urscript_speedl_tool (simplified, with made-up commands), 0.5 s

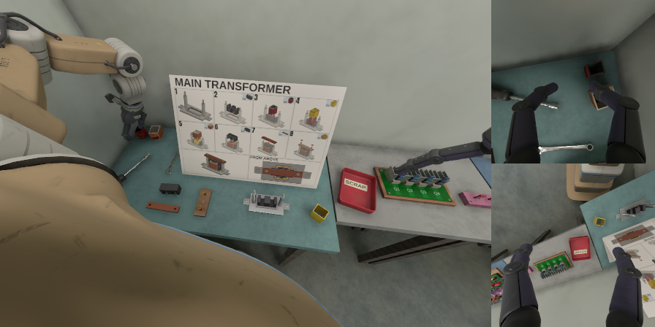R 340 271 138, 0 100 0, -83 0 55, 126, tips 0 -74 146, 0 74 147. L -428 512 512, -41 91 10, 26 1 97, 49, tips 0 33 146, 0 -32 146. Base. Head 34 55. Camera 1498, 0 82 58, 100 0 0

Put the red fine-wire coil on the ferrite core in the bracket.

right: speedl(in_tool([0.000, 0.000, 0.000, 0.00, 0.00, 0.00]), a=5)
right: rq_move(0)
right: set_thumb([0.000, 0.000, 0.000])
right: set_index([0.000, 0.000, 0.000])
left: speedl(in_tool([0.031, 0.046, 0.024, 0.00, 0.04, 0.01]), a=5)
left: rq_move(156)
left: set_thumb([0.000, 0.000, 0.000])
left: set_index([0.000, 0.000, 0.000])
set_base([0.000, 0.000, 0.000])
set_head([0.00, 0.00])
